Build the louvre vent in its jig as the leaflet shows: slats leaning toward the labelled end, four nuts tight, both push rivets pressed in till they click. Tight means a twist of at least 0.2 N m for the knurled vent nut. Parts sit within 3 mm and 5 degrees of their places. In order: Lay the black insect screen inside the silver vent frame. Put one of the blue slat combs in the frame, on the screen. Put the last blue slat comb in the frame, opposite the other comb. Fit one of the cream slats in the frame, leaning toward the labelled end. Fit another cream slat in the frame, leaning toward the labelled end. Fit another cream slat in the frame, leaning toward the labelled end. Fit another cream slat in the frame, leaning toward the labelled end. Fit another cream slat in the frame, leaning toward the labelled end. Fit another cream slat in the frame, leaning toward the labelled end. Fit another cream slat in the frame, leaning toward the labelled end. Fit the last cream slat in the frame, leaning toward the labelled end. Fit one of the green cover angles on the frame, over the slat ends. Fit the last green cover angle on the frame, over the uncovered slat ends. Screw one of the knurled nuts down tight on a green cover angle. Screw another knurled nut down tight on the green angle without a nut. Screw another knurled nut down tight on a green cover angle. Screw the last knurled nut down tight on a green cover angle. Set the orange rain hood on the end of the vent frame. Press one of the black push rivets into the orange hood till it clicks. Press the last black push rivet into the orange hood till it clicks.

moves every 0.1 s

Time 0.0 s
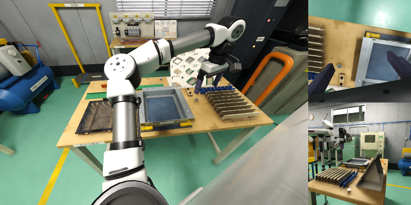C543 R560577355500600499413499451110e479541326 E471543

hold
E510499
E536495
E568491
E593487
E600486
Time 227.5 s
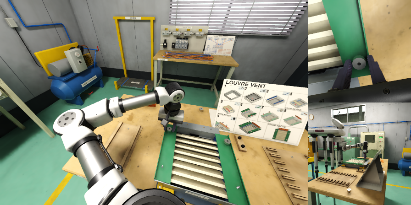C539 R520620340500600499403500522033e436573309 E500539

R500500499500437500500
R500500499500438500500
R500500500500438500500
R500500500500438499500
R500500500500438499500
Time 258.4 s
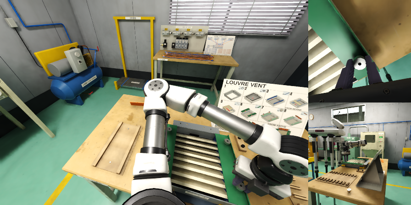C539 R576619280500600500574500433024e504560334 E500539

R499500499500561501500
R498500499500561500500
R498500500500561500500e502520503
R498500500500561501500
R498500500500561501500
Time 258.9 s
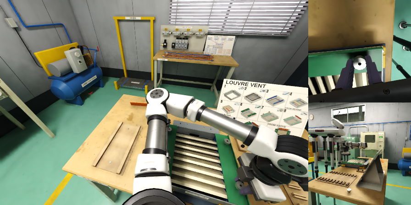C539 R576619280500600500476500403024e506570336 E500539

R498500500500561501500
R498500500501561501500e501500500
R499500500501561501500
R499500501501561501500
R499500501500561500500e497497500
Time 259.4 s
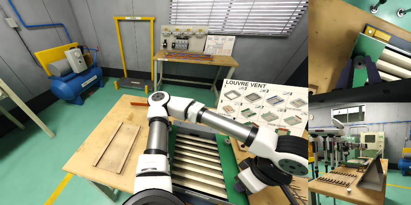C539 R576619279500600500403500475024e508574336 E500539

R499500501500560500500
R499500501501560500500
R499500501501561500500e500497499
R499500501501560501500e499494500
R499500500501560501500
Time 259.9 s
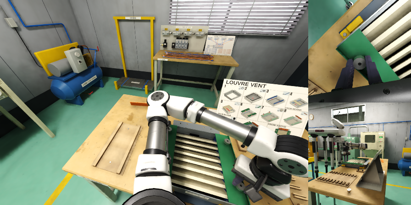C539 R575619280500600500432500574024e507573336 E500539

R500500500501560500500e500498500
R500500500500560500500e498494500
R500500500500560500500
R500500500500553500510
R500500500500512500508
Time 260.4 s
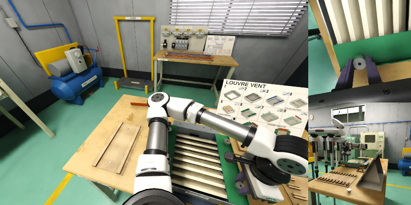C539 R575620280500600499529501596024e507575337 E500539

R500500500500467500500
R500500500500443500500
R500500500500438500500
R500500500500437500500
R500500500500437500500
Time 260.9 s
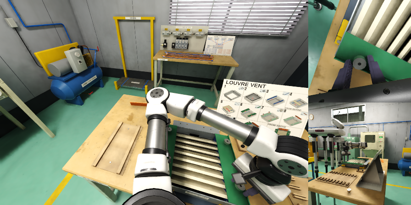C539 R575620280500600500447500585032e506567336 E500539

R500500500499438500500
R500500500499438500500
R500500500500438500500
R500500500500438500500
R500500500500438500500
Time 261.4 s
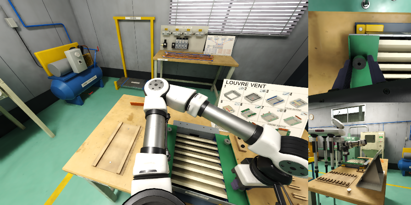C539 R575620280499600500400499501032e504556333 E500539

R500500500500438499500e496484495
R500500500500438499500e497496499
R500500500499438500500e498496499
R500500500499437500500e500502501
R500500500500437500500e500498499
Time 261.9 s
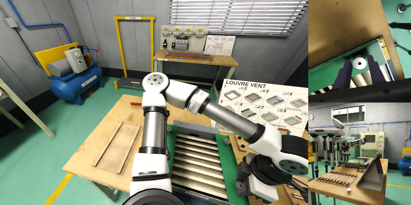C539 R575620280499600500455499411032e503552332 E500539

R500500499500438500500e500502501
R500500500500438500500e500498499
R500500500500438500500e501504501
R500500500500438500500e500500500
R500500500500438500500e500499500
